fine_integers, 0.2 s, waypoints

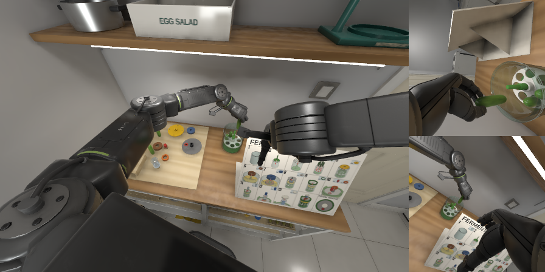R 402 -29 1217, 0 0 -100, 100 0 0, 81, tips 13 -10 103, 18 89 104, 3 90 105, -11 90 102, -24 88 86. L 677 78 1062, 54 -12 -83, 24 97 1, 15, tips 13 -25 104, 20 -53 105, 5 -51 105, -9 -35 51, -18 -34 46. Base. Head 24 49. Camera 126 32 1538, 59 27 -76, 41 -91 0
40155,-2940,121715,-22212,-22201,32,8060,1253,-1039,10328,1775,8902,10426,331,8964,10527,-1054,8994,10217,-2366,8787,8575,67747,7839,106212,3069,25343,-809,1457,1273,-2505,10424,1987,-5347,10541,541,-5098,10500,-870,-3469,5094,-1812,-3402,4607,0,0,0,4194,8601

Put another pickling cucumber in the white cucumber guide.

40162,-2941,121711,-22216,-22206,39,8060,1252,-1034,10330,1776,8898,10428,330,8961,10529,-1056,8989,10218,-2367,8783,8577,67729,7788,99689,3091,25474,-781,47,1373,-3105,10324,1938,-5096,10494,509,-4840,10408,-878,-3474,5103,-1730,-3402,4556,-4,11,4,4199,8600
